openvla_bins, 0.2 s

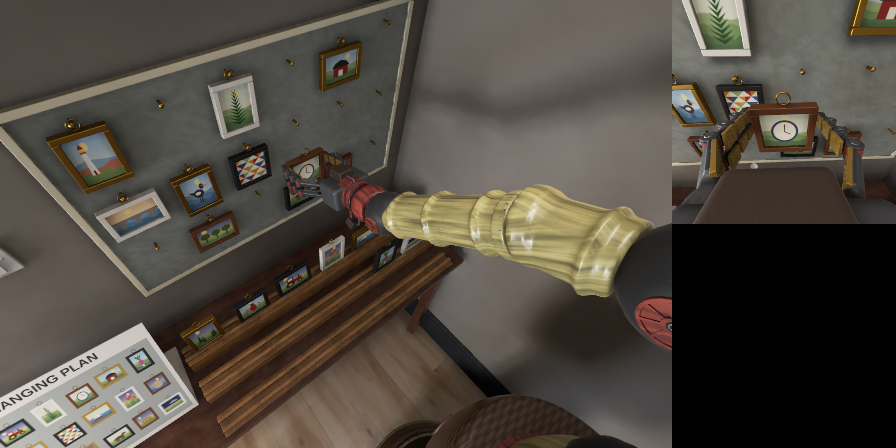R -68 -140 812, -58 -44 68, 80 -47 38, 99. Base. Camera 1037, 1 -63 -78

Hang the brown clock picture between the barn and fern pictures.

127 92 116 128 128 128 170 128 128 128
